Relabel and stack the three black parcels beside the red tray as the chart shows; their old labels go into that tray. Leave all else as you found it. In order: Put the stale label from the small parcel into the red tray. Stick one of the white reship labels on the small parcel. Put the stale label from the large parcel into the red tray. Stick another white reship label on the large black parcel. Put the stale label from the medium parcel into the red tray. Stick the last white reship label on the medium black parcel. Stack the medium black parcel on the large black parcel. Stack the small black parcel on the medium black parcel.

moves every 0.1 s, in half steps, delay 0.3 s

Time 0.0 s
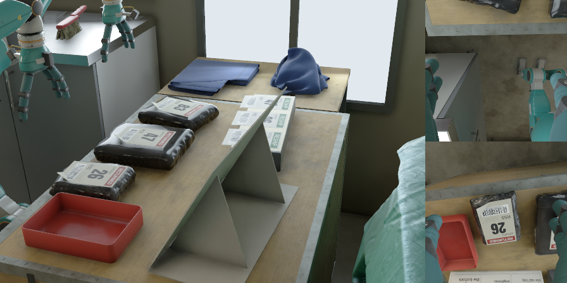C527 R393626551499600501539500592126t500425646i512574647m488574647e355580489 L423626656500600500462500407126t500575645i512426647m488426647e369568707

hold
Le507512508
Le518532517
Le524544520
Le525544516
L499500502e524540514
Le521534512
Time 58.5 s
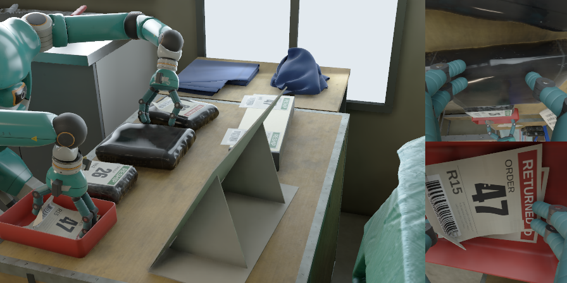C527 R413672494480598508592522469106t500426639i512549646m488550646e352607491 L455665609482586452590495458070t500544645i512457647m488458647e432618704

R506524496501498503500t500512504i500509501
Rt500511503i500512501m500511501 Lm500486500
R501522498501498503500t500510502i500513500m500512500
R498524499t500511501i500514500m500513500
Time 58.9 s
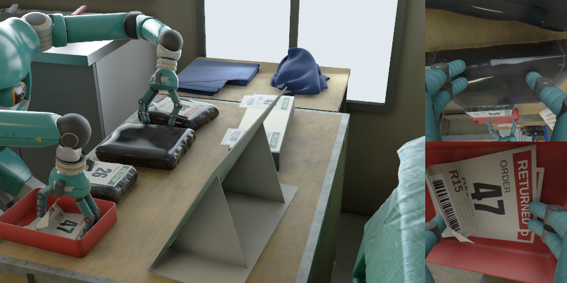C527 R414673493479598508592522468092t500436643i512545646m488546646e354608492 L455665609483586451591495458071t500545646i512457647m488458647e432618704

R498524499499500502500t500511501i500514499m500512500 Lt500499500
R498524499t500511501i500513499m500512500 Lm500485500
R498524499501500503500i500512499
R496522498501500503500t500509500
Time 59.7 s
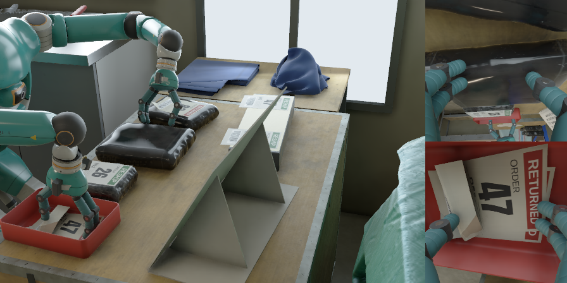C527 R413673494483598506593518468092t500447646i512557646m488556646e351607491 L455665609483586451591494458070t500544646i512457647m488457647e432618704

R494520499500500504500t500524498i500479501m500479501
R494518499500500504500t500528497i500476501m500476501
R496518498501500503500t500522498i500484500m500483500
Rt500512499i500493500m500493500 Lt500499500
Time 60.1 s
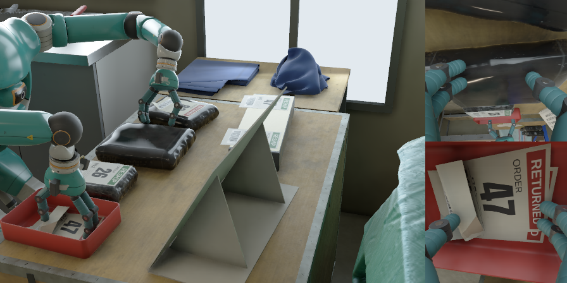C527 R413673494485599506593516468092t500448645i512557646m488557646e349607490 L455665609483586451591494458070t500544646i512457647m488457647e432618704

Rt500501501i500498500
Rt500504499i500502500m500502500
Rt500501499i500504500m500504500
Rt500501500i500506501m500505501
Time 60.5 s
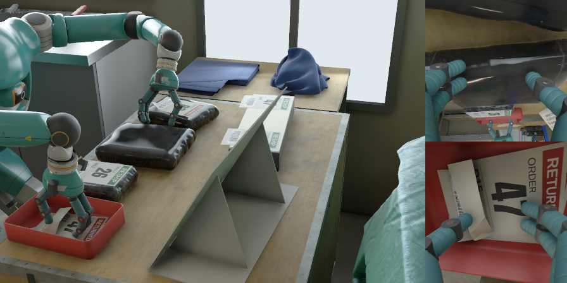C527 R412673494485599506593516468056t500463645i512537646m488537646e348607490 L455665609483586451591494458070t500544646i512456647m488457646e432618704

R500514500t500495501i500510501m500509501
R498516499t500484501i500518501m500518501
R497516501t500480501i500522501m500521501 Li500502500
R496516500t500474500i500523500m500523500
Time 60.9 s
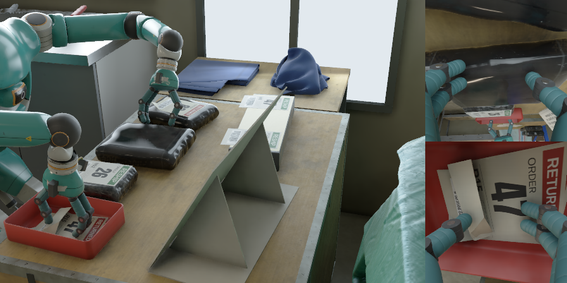C527 R412674494484599506593517468057t500462645i512537646m488537646e348607490 L455665609483586451591495458070t500544645i512456647m488457646e432618704

R493518501t500472498i500524499m500524499 Lm500487501
Rt500470496i500523498m500523498 L493532501
Rt500484496i500520497m500520497
Rt500501500i500516497m500515497 Lt500499500
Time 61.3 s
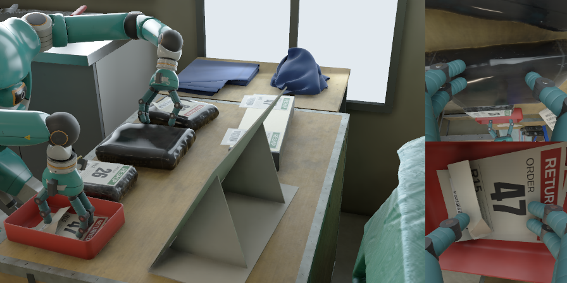C527 R412673494486599505594515468072t500458647i512547647m488547647e347607490 L455665609483586451591495458070t500544645i512456647m488456646e432618704

Rt500506502m500510498
Rt500506502i500506499m500505499
Ri500501500m500501500
Ri500499501m500498501 Lm500486500
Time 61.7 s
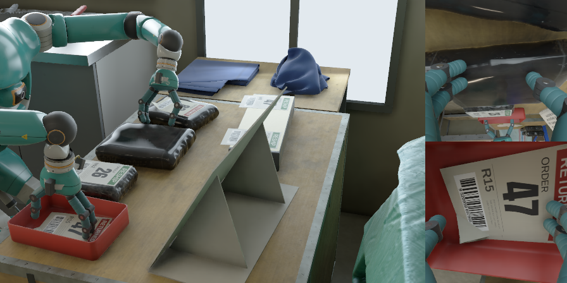C527 R411673495487599505594514468118t500432644i512567645m488567645e346606489 L455665609483586451591495458070t500545645i512457647m488457647e432618704

Ri500496502m500496502
R498518499i500494502m500494502
Ri500492502m500492502
Ri500491502m500491502 Lt500498501
Ri500490502m500489502
Ri500489503m500488503 Li500501500
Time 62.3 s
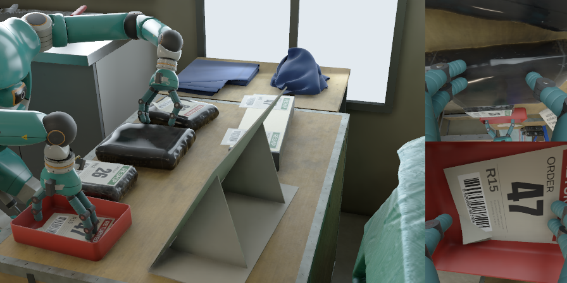C527 R411673494487599505594514468115t500438646i512570645m488570645e346606489 L455665609483586451591495458070t500544645i512457647m488457646e432618704

Ri500488503m500487503
R496510498t500503500i500487502m500487502
R501496498t500508499i500484501m500484501 Lt500499500
R511486496t500508500i500485501m500486501
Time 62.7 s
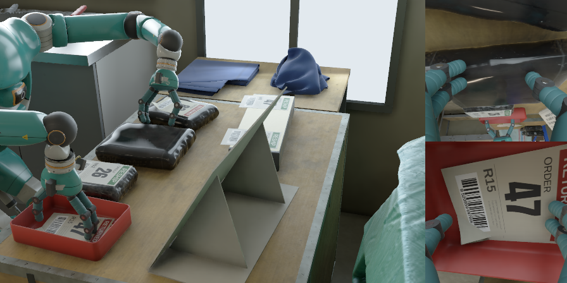C527 R412673494488599505594513468112t500438646i512567645m488567645e346606489 L455665609483586451591494458070t500544646i512457646m488457646e432618704

R527478495501500503500t500506500i500487500m500487500
R536482495t500504500i500487500m500487500e530492512 Lm500487501
R538494494498502499500t500505500i500488500m500488500
R540500495t500507500i500488500m500488500
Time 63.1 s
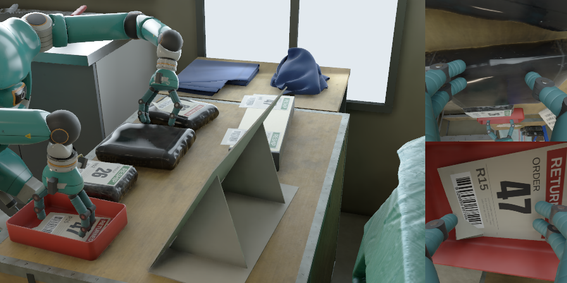C527 R413671494485599506593517468089t500445646i512551646m488551646e348607490 L455665609483586451591494458070t500544646i512457646m488456646e432618704

R541504493499502497500t500509500i500488500m500488500
R541502493t500510500i500488500m500488500
R537502493499500497500t500509500i500488500m500488500
R533502491t500511500i500495500m500495500
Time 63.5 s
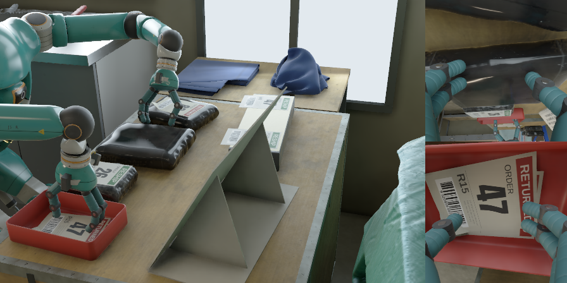C527 R420669493485599506593516467071t500451646i512538646m488538646e355606493 L455665609483586451591494458070t500544645i512457646m488456646e432618704

R532502489t500512500i500495500m500496500 Lm500488501
R532502489t500512500m500498500
R532502489t500502499m500497499
R532502489t500511497i500490498m500490498
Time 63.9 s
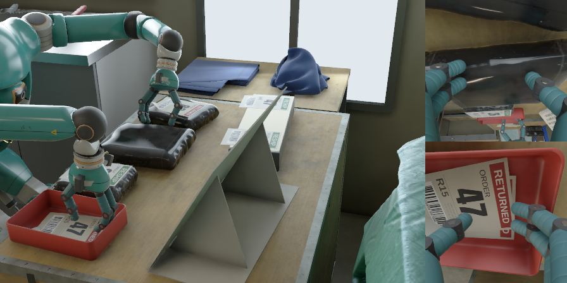C527 R428669491487599505593514467046t500463646i512525646m488525647e362608497 L455665609483586451591494458070t500544645i512457646m488456646e432618704

R531502490t500519493i500484495m500484495 Lt500500501
R526500492t500521492i500483494m500484495 Lt500500501
R514494493t500495503i500508502m500509503 Lt500501500
R504480497t500488506 Lt500501500
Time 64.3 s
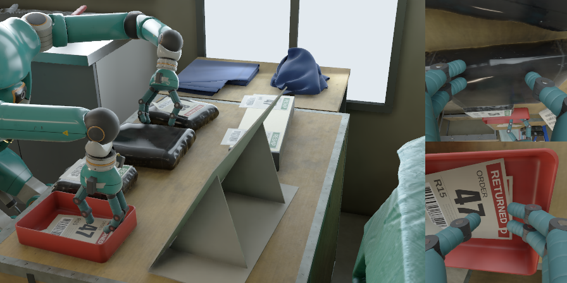C527 R435669488487599506593514467025t500476644i512518645m488518645e370610502 L455665609483586451591495458070t500544645i512457646m488456646e432618704

R495462502m500515504 Lm500489501
R492454503m500506501
R495456502
R499468502
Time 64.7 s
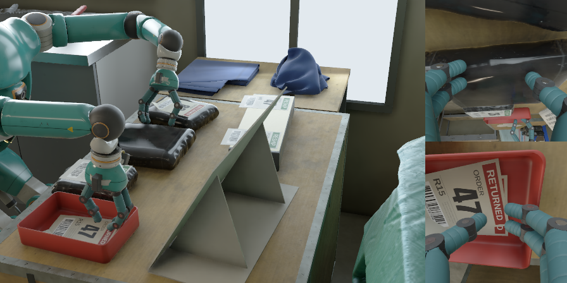C527 R437666488487599505593514467024t500478645i512520646m488520647e374609505 L455665609483586451591495458070t500544645i512457646m488456647e432618704

R500486500
R501498498
hold
Li500500501
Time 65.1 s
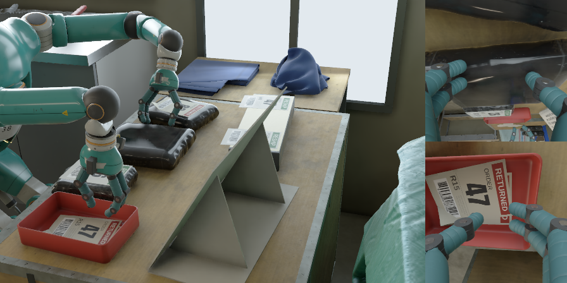C527 R436658488488599505593513467030t500476646i512523646m488523647e372605504 L455665609483586451591495458070t500544645i512458646m488457647e432618704

R503494499t500493500i500507500m500507500 L493524501t500492500i500508500m500504501
R504476502500498500500t500484500i500516500m500515500 L493504501t500488500i500512500m500511500
R502468514502484496500t500481500i500519500m500518500 L495478502504504497500i500512500m500512500
R500478533506462492500e480482486 L501442503503508495500t500488500i500512500m500512500e501488498
R499488548510442487500 L514426509502520486500t500489500i500505500m500512500e503460488
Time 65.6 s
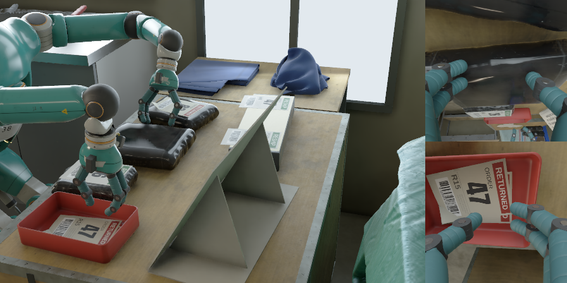C527 R436656488487599505593514467037t500472646i512526647m488527647e372605504 L455665609482586452591495458067t500544646i512461647m488458647e432618704

R500494557513432486500 L527448517507538472500t500495500i500505500m500506500
R502498561514430484500 L538472522507550461500t500495500i500504500m500506500
R502502561514430484500 L543492527507558457500t500490497i500509498m500508498
R500496560514430484500 L546492528508560455500t500497500i500503500m500502500
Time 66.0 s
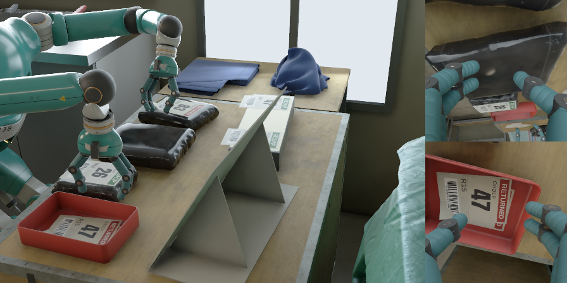C527 R436651496493599507600507499069t500456646i512542647m488542647e368601502 L457654611484588456585489448038t500528646i512473647m488473647e432614703

R500494560514428484500 L544494528508560455500
R502496561514428484500 L544494528508560455500
R503498559512430484500 L544496529508560455500i500499500m500499500
R502500561511430481500 L544496529508560455500t500501500
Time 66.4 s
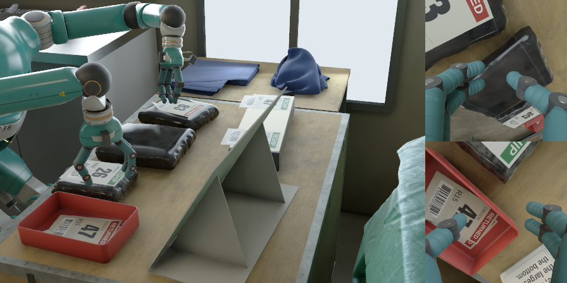C527 R436651509499599515587494550070t500456646i512543646m488543647e364602498 L467651617497594465548471417026t500522645i512478646m488479646e432609701

R500500560509428480500 L544496529512560457500
R501500558508430477500e501506498 L544496528515560458500
R501500558507430477500e501504498 L546498528519560460500e493492514
R501500558506430474500e498506499 L545500530522562462500
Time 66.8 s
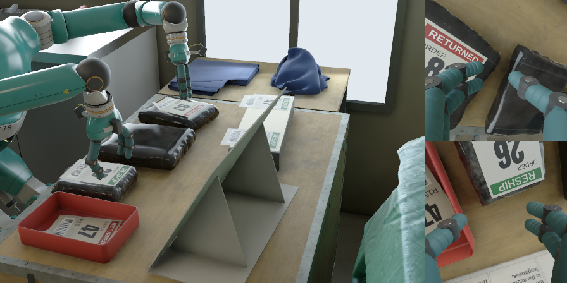C527 R437650523502597523547479585070t500456646i512543646m488543647e363604498 L477650623513594469497469405029t500524646i512477647m488477647e431608704

R501500558505432471500 L546498528527562462500
R500506555503432470500 L546504528530558464500
R500506555503432470500 L546506528534556465500
R502502556502434468500 L546502528536556466500
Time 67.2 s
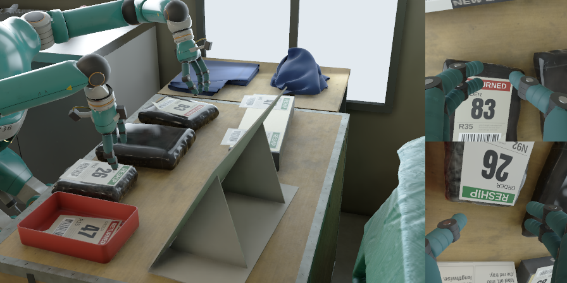C527 R437650535507595530494471595070t500456646i512543646m488543647e363606498 L487649630527593474448491415030t500524645i512477646m488477647e430606707

R500504555502434468500 L544502529538556467500
R500504555504434469500 L544502529538556467500
R502504556504432469500e509514504 L544504528538556467500
R501504554503434470500 L544506528538554467500
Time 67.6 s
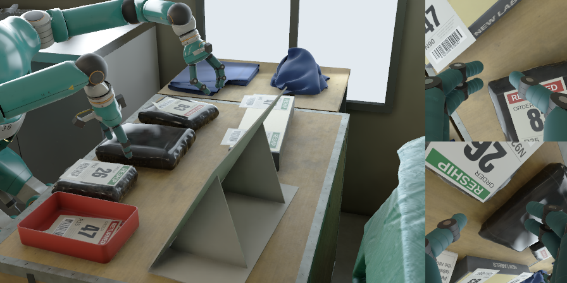C527 R437651548512593536442477579070t500456646i512543646m488543647e364609498 L497650636541590483420526446030t500524645i512477646m488477647e430606707

R500502551503440470500 L540504528535552468500
R502500543503450475500 L534500522528544473500
R501504531501464483500 L523504517522530482500
R500502518501478489500 L515502509512518488500
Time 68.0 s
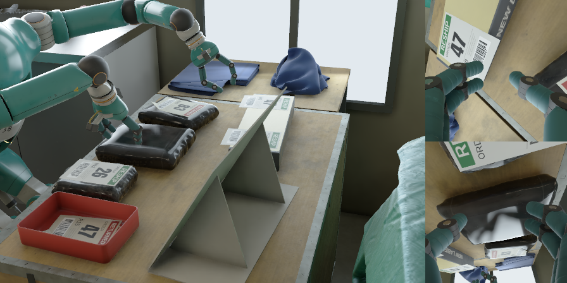C527 R438651560513589544409493541070t500456646i512543646m488543647e366613499 L507651642556582487417555493030t500524645i512477646m488477647e430606709

R499502506500490496500 L507500503504508495500
hold
hold
hold
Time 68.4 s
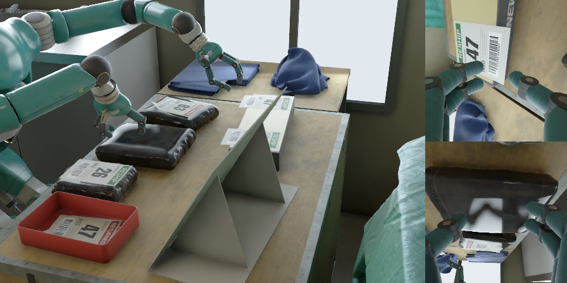C527 R438652565512587548402504519070t500456646i512543646m488543647e368616500 L511651645563577486425564517030t500524645i512477646m488477647e428607712

hold
R500500500
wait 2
R501516503 L504514497
R505532503 L508530497500502500500
R510544502 L512544494
R511546505501500498500 L515546496500502500500
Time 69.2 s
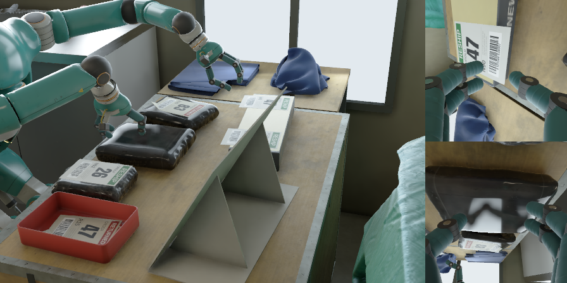C527 R438652565512587548402504518070t500456646i512543646m488543647e368616500 L512651645563577485425564517030t500524645i512477646m488477647e428607712

R507544503e503518504 L518542495
R504536500e498508499 L518536495
R502528501 L519524493
R500526500 L516514494
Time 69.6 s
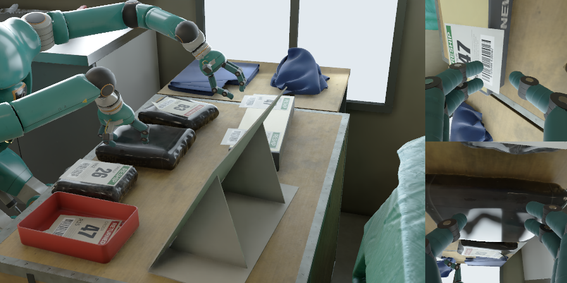C527 R439660566512587549402504517070t500456646i512543646m488543647e369621501 L514659644562577484426564518030t500524645i512477646m488477647e429611711

R500534500 L510506498
R500540500
R500542500i500499501
hold
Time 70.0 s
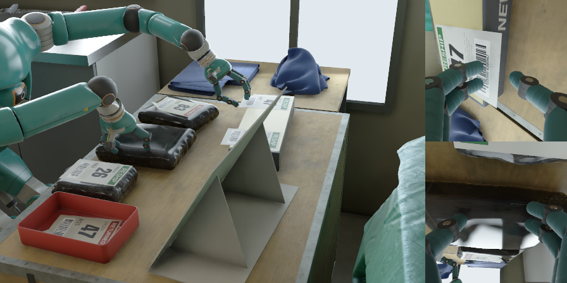C527 R440664566513586549402505518070t500456646i512543646m488543647e369622501 L518664643562577484426564519030t500524645i512477646m488477647e431614707

hold
Ri500498502
L505504498
L508504497
R499542502496500503500i500498502 L508506497
L505504498
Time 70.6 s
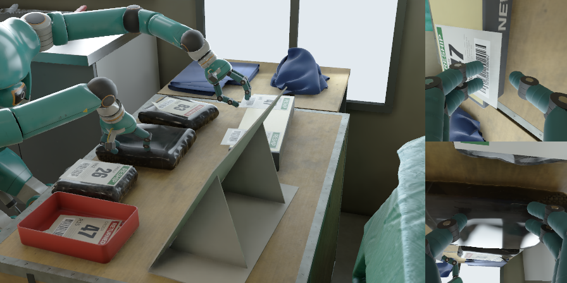C527 R440664566514585550402505518070t500456645i512544646m488543646e369622501 L518664643562577484426564519030t500524645i512477646m488477647e431614707

hold
Ri500497502
Rt500499501 Lt500497500i500502500m500503500
L507502499t500495500i500505500m500505500
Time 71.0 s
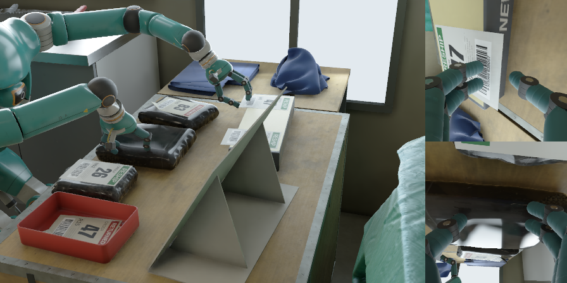C527 R440664566513586550402505517070t500456645i512544646m488543646e369622501 L518665643562577484426564519030t500524645i512477646m488477647e431614706

R499542502 L512502497t500495500m500505500
Rm500501501 L515502496t500495500i500505500m500505500
L517502497t500495500i500505500m500505500
L514500498t500495500i500505500m500505500
L512496499t500495500i500505500m500505500
R499542502 L508494497t500495500i500505500m500505500
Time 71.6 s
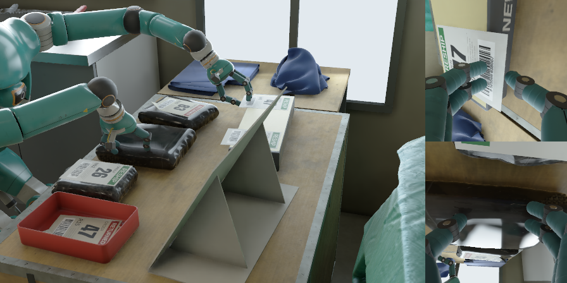C527 R440664566513586550402506517070t500456646i512544647m488543646e369622501 L520664643562577484426564519019t500519645i512482646m488482647e432614705

Rt500498500 L506494496t500495500i500505500m500505500
L507496499t500495500i500505500m500505500
Ri500497501 L507496499t500495500i500505500m500505500
L505496498t500496500i500505500m500505500
